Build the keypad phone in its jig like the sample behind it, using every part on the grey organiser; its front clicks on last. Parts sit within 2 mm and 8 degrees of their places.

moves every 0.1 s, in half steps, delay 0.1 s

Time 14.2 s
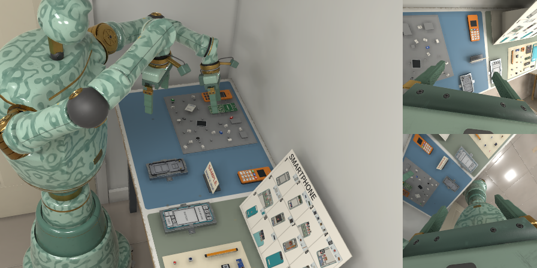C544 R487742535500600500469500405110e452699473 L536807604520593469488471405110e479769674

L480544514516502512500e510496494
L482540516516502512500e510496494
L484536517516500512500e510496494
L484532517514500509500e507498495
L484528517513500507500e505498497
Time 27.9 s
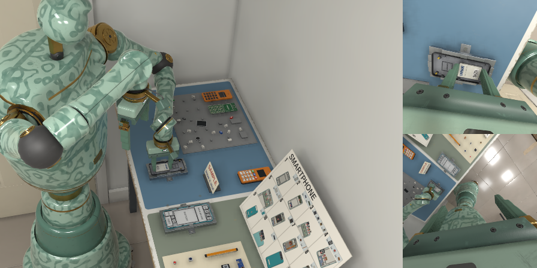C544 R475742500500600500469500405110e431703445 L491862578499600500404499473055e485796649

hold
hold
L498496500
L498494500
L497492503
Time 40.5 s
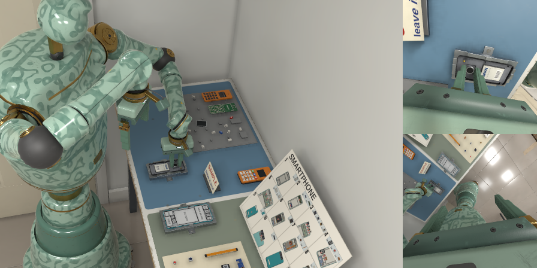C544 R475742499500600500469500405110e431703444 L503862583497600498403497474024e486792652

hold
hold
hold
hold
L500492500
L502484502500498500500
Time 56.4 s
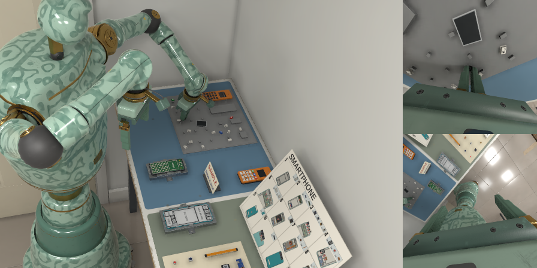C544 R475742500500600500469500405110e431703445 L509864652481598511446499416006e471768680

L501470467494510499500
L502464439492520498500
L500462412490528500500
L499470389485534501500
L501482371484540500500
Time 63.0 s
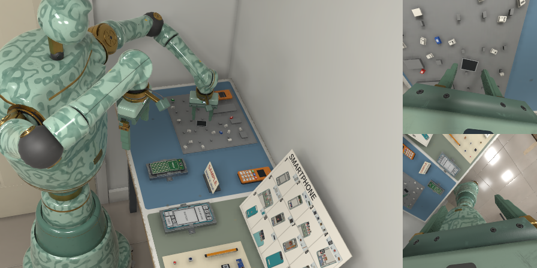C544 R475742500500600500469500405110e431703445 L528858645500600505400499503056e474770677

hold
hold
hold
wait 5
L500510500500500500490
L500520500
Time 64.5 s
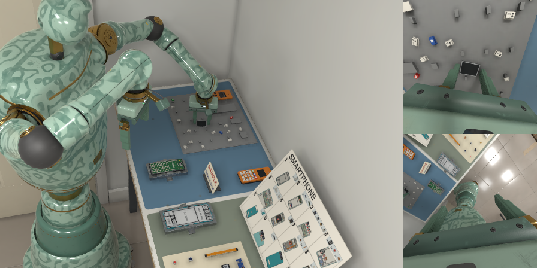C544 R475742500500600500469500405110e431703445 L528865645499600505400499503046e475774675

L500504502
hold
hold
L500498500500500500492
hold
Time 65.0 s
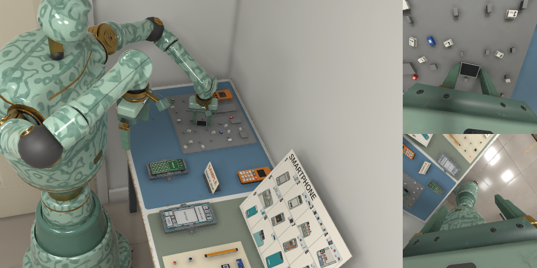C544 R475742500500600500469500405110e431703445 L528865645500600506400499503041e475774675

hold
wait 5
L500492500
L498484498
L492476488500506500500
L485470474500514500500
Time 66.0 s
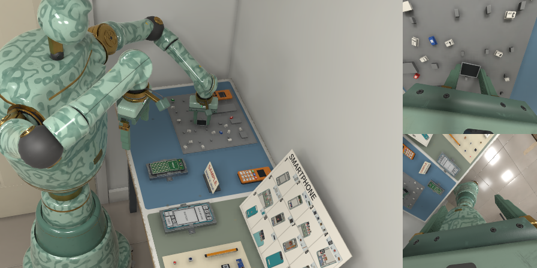C544 R475742500500600500469500405110e431703445 L527862644500600506400500505041e474773676

L475464455500526502500
L463462436497538503500
L453470417497548503500
L448480406497554503500
L445490401497556503500
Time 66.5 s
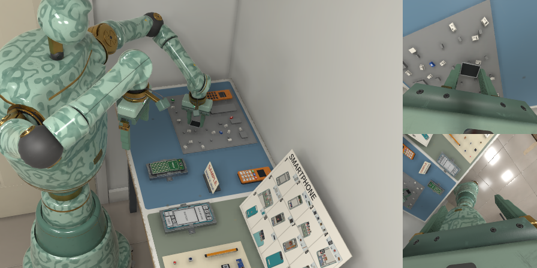C544 R475742500500600500469500405110e431703445 L517854625500600504409498542041e475772676

L444498403499556504500
L444500403499558504500
L445500401499558506500
L446500403499556506500
L447500408499554504500
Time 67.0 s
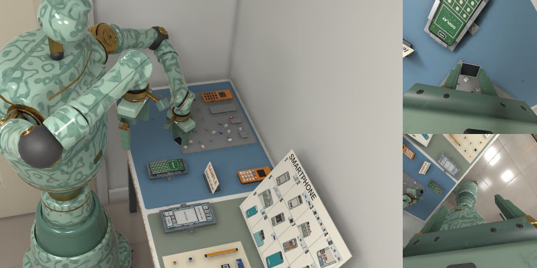C544 R475742500500600500469500405110e431703445 L501853598498600504445496584041e482785664

L454500424499544504500
L464502441500534502500
L478506462500522502500
L486510478500512502500
L492508490
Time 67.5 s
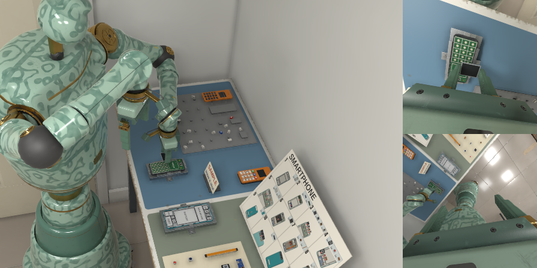C544 R475742500500600500469500405110e431703445 L493855584497600504471495596041e486793653

L497504497498502500500
L498502500500502500500
hold
hold
hold
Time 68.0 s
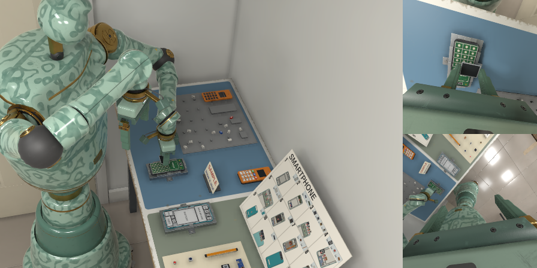C544 R475742500500600500469500405110e431703445 L493856583497600504474495596041e486793652

L500500500
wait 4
L509500498
L517500496
L528504494
L534510494
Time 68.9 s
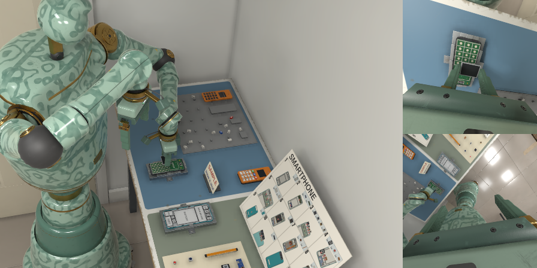C544 R475742500500600500469500405110e431703445 L495856583497600504473495596041e487793651

L528510496
L517506498498500498500
L509502498
hold
L500504500
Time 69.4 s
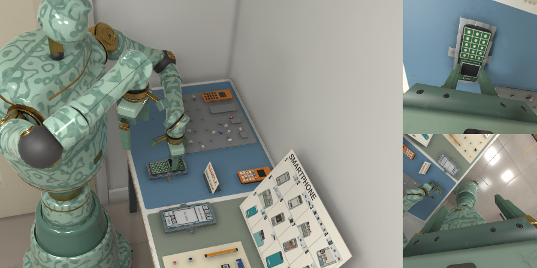C544 R475742500500600500469500405110e431703445 L501858582498600504473496596041e487794650

L500510502
L500510502
L500506500
hold
hold
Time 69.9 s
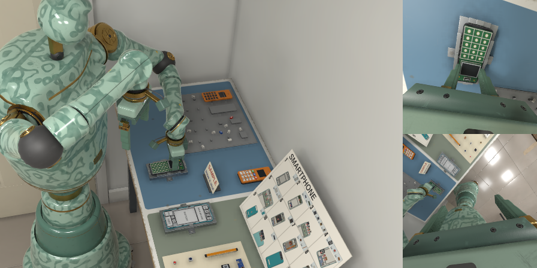C544 R475742500500600500469500405110e431703445 L501860582498600504473496596041e487795649

L498500500
L498500498
L500500498
L500500498498500500500
L500500498496500499500
L500500500496500499500
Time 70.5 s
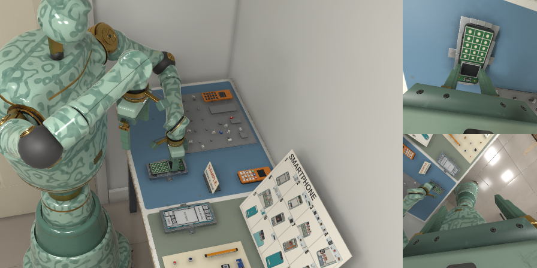C544 R475742500500600500469500405110e431703445 L501860581498600502473497596041e486795650

L502500502496500499500
hold
L502500500498500500500
hold
hold
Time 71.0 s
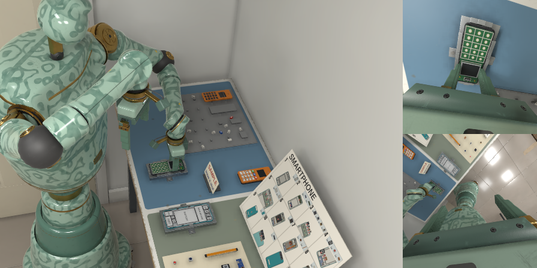C544 R475742500500600500469500405110e431703445 L501860581498600500473500596041e486794651

L502500500500500500510
L502500500500500500505
hold
hold
hold
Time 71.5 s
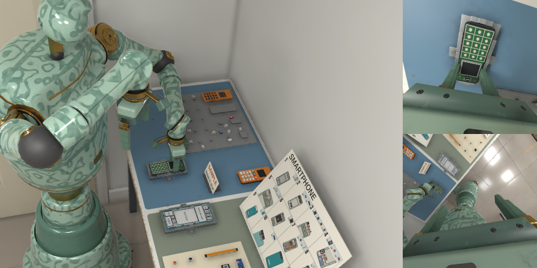C544 R475742500500600500469500405110e431703445 L502861581498600500473499596046e486794651

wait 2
L500492500
L502484502500498500500
L508476508500490500500
L519472517500482502500
L537476533499466504500
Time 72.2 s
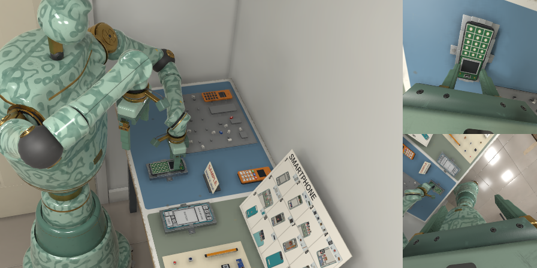C544 R475742500500600500469500405110e431703445 L504856583498600500466500594046e487792653

L555482547499452504483
L569490559497438505500
L577496565495430505500
L582500570495426505500
L582500570495426503500
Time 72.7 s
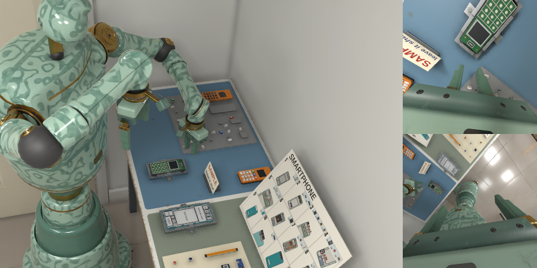C544 R475742500500600500469500405110e431703445 L523853599494600494419499558029e486784661

L583500568493426503500
L585498569492426500500
L583498566492428498500
L579500565494430499500
L569508555494442499500
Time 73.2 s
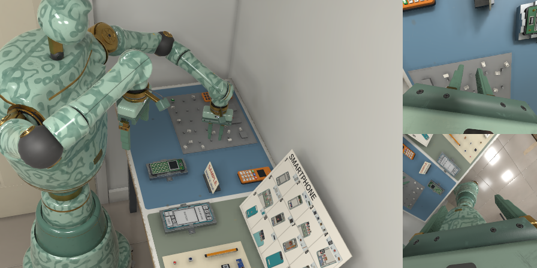C544 R475742500500600500469500405110e431703445 L544853616499599485400499498029e486781662

L552516541497456497500
L533518526498470498500
L517514516500484498500
L509510506500492498500
L504506501
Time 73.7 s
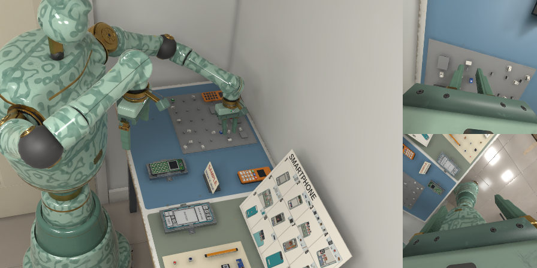C544 R475742500500600500469500405110e431703445 L555857625505598483406499466029e487783659

L500502500500500500500
hold
hold
hold
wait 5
L500508500500500500491
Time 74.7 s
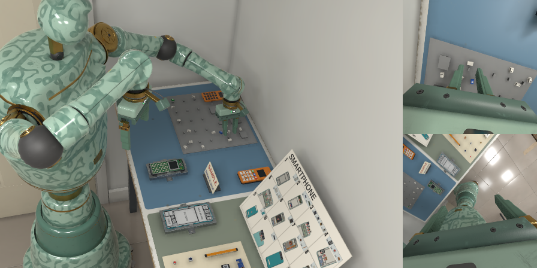C544 R475742500500600500469500405110e431703445 L556858625505598482406499466029e488783659

L500518498
L501524496
L501522496
L501516496
L498512498
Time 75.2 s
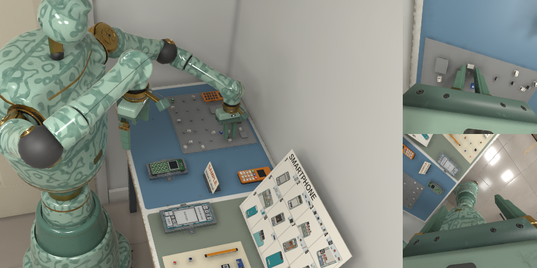C544 R475742500500600500469500405110e431703445 L556863624505598482406499466020e488786656

L498508498
L500504500
hold
L500500500
L500500500500500500490
hold
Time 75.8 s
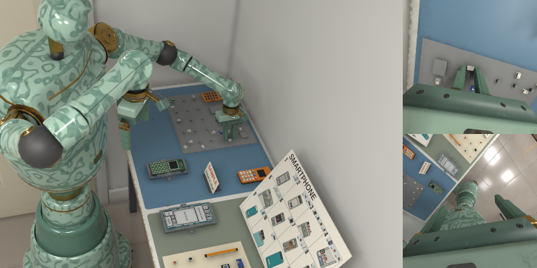C544 R475742500500600500469500405110e431703445 L556865624505598482406499466019e488787655

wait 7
L498498500
hold
hold
hold
L500492502
L498484502
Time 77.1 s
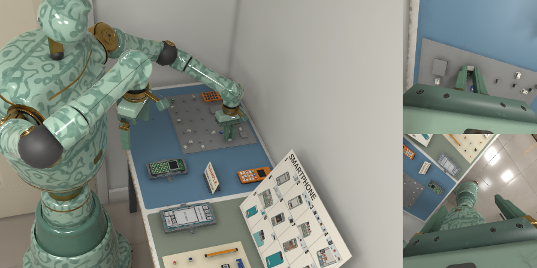C544 R475742500500600500469500405110e431703445 L556864624505598482406499466014e488787656

L490476506508498502500
L481470512519500506500
L464464521536500514500
L448462529548500521500
L435474541562500525500
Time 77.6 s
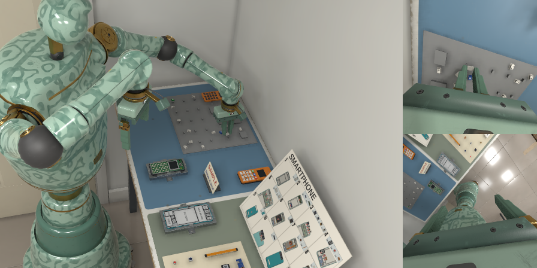C544 R475742500500600500469500405110e431703445 L548856629496600507406499465014e489781658

L428492547571500529500
L426512547575500530500
L429524543576500528500
L441522536564500523500
L455516527547502517500
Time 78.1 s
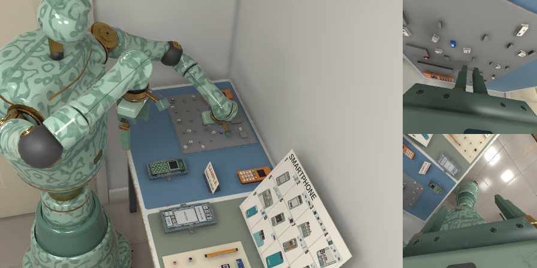C544 R475742500500600500469500405110e431703445 L531859640476575562406499465014e495786646

L469514518532502512500
L484510509519500506500
L491506504509500504500
L495504503
L498504502
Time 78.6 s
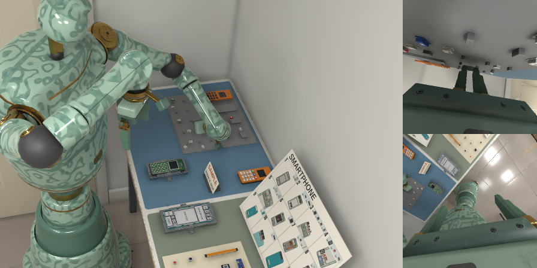C544 R475742500500600500469500405110e431703445 L525862643471557577406499466014e495790640

hold
hold
hold
L498498500
hold
hold
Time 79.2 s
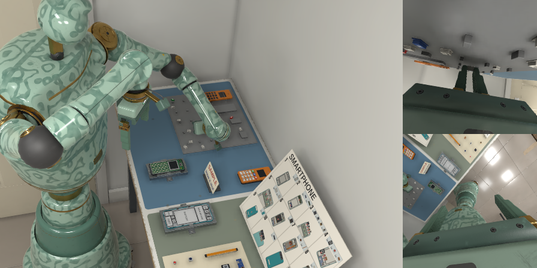C544 R475742500500600500469500405110e431703445 L525862643471557577406499465014e495790640

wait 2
L500500502
L500502502
L500504502
L500504500
L500504500
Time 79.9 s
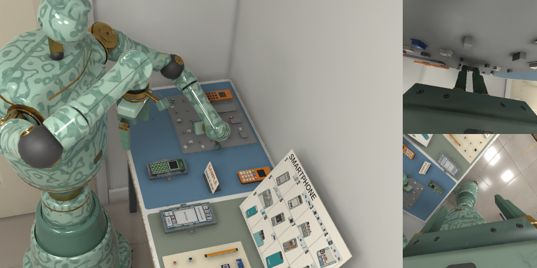C544 R475742500500600500469500405110e431703445 L525863644471557577406499465014e495791640

hold
hold
L498500500502500500510
L498500500502500500507
hold
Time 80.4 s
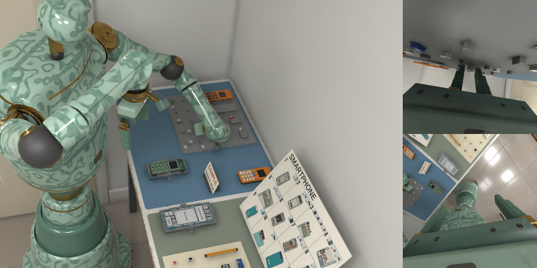C544 R475742500500600500469500405110e431703445 L525863643471556577406499465021e495791639

L500498500
hold
hold
L500492500
L500486500498500500500
L498480502489498495500
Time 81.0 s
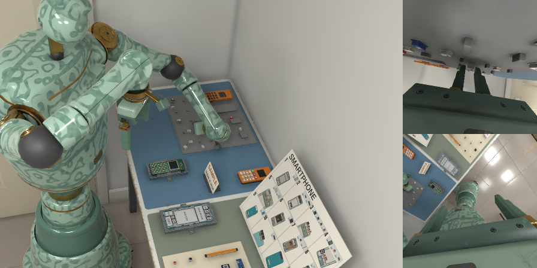C544 R475742500500600500469500405110e431703445 L525862643471557577406499466021e495790640

L497476503476498490500
L495476505455498483500
L495474505437498477508
L497476505422498472500
L498482502415500470500
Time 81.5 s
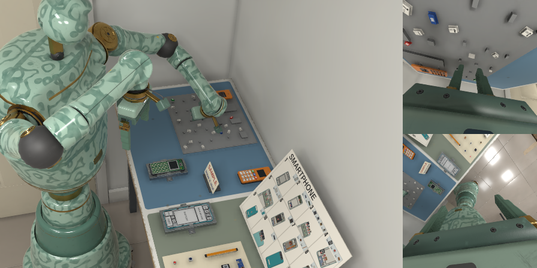C544 R475742500500600500469500405110e431703445 L524855644483590541407499464029e484777667

L502496500423502470500
L504512499438500475500
L504516499457500484500
L504514501476500490500
L502510502487500495500
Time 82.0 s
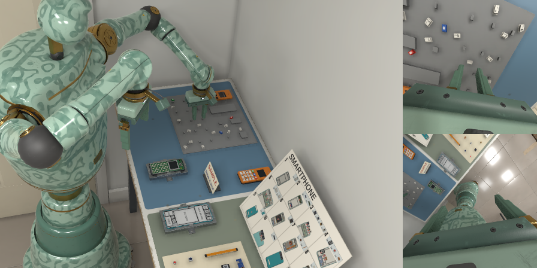C544 R475742500500600500469500405110e431703444 L525857644502600492406499465029e470765680

L500506502493500496500
hold
hold
hold
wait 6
L498508498500500500491
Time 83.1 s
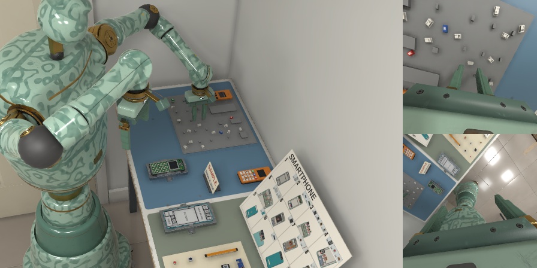C544 R475742500500600500469500405110e431703445 L525858644503599489406499465029e470765681

L498518498500502500500
L500524498
L500524498
L500518500
L500512500
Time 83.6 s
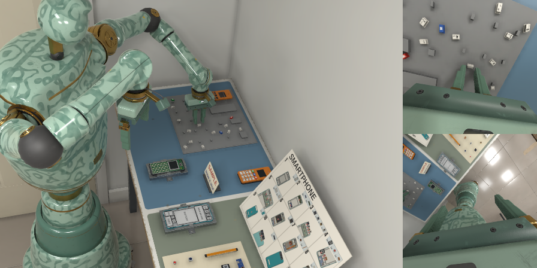C544 R475742500500600500469500405110e431703445 L525863644503599489406499466020e471769679

L498508498
L498504500
L500502500
hold
hold
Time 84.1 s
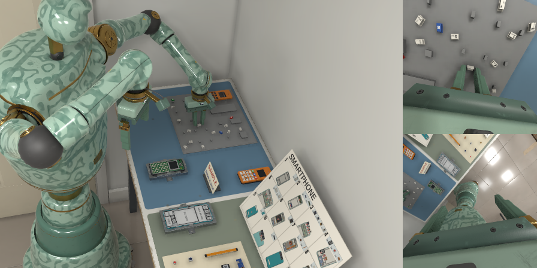C544 R475742500500600500469500405110e431703445 L525865644503599489406499466020e471770679

L500498500500502500490
hold
L498500500500500500500
hold
hold
hold
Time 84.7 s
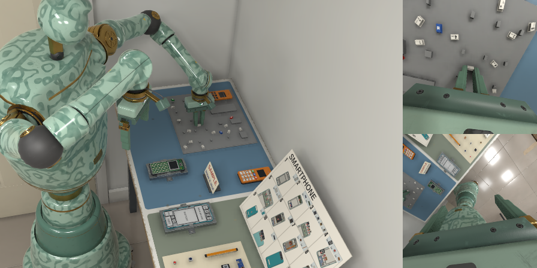C544 R475742500500600500469500405110e431703445 L525865643503599489406499467014e471770679

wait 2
L500492502
L500484500502500500500
L500476500511500505500
L498470500522500509500
L498464500542500516500
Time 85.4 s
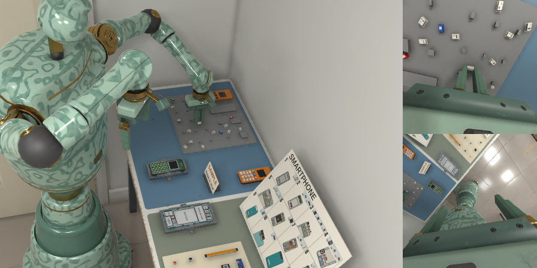C544 R475742500500600500469500405110e431703445 L524859644498600502406499467014e472769679

L498464502563500523500
L499490504580500529500
L502516502587500530500
L505520497578502526500
L503514495561502520500
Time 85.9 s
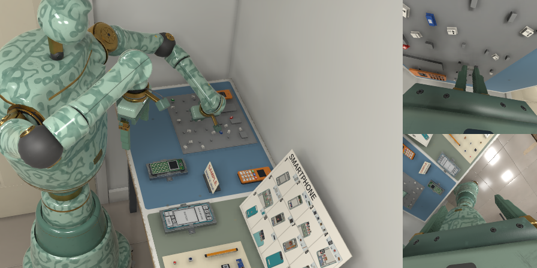C544 R476742500500600500469500405110e431703445 L525859644476576561406498466014e490785655

L500510498540502511500
L500508500521502505500
L498508500509500504500
L498506500505500503500
hold
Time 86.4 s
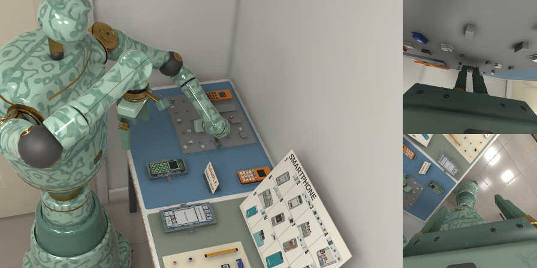C544 R475742500500600500469500405110e431703445 L525862644472559576406499466014e494791643

hold
hold
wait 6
L500502500
L500504500
L498506498
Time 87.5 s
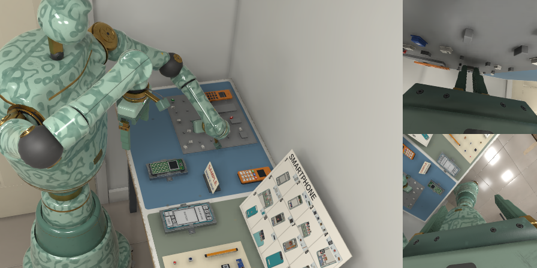C544 R475742500500600500469500405110e431703445 L525862644472559576406499466014e494791642

L498506498
L500504500
hold
hold
L500500500500500500510
L500500500500500500507
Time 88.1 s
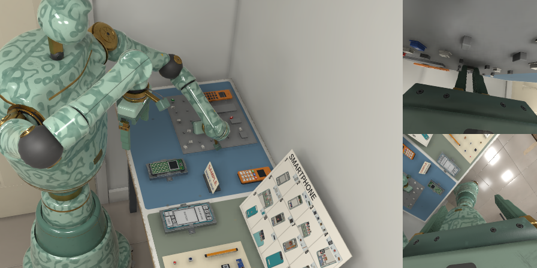C544 R475742500500600500469500405110e431703445 L525863644472559576406499466014e494792641

hold
hold
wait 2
L498492500
L498484500498502498500
L500478502497510497500
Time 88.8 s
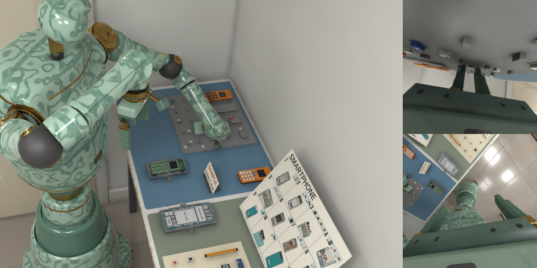C544 R475742500500600500469500405110e431703445 L525862644473560576406499467021e494791643

L502472502492520498500
L504466501484538498500
L504466501476556499500
L502470500471570502500
L500478498468580505500
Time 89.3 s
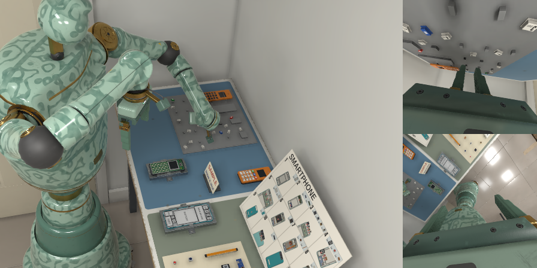C544 R475742500500600500469500405110e431703445 L526854644501571570400499503021e486782661

L499490494467584509500
L498500491468586515500
L496504491470586522500
L492506492474582525500
L491514494479570522500
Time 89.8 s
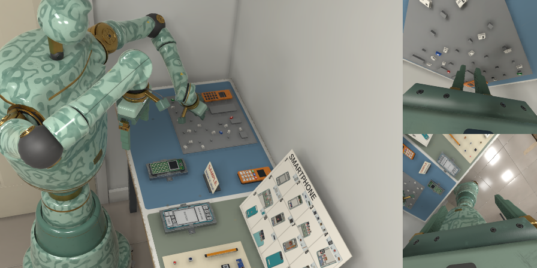C544 R475742500500600500469500405110e431703445 L525853642532591526439499579021e472766679

L491522496486554517500
L494520499493534513500
L496514499496518507500
L496510499497510505500
L498506500
